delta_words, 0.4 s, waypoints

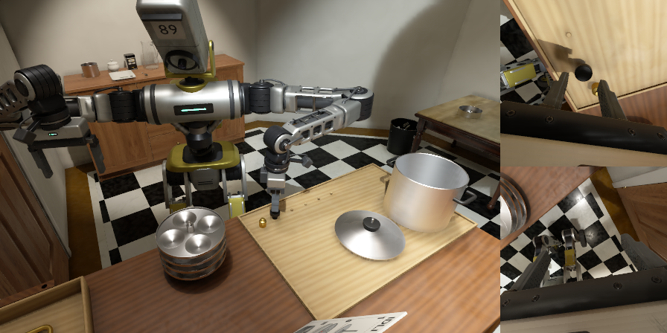R -424 380 575, 0 100 0, -99 0 -14, 110. L 66 564 667, 0 100 0, -10 0 -99, 46. Base. Camera 638, -1 55 84, 100 2 0

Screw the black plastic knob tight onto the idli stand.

R right 0 L down 45 tipaway 0 B500500500
